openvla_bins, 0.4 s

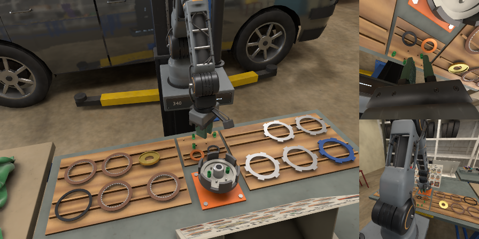R 84 40 828, 5 77 63, -63 52 -58, 20. Base. Camera 673, -5 -77 -64

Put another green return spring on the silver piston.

132 123 193 130 172 165 53 128 128 128
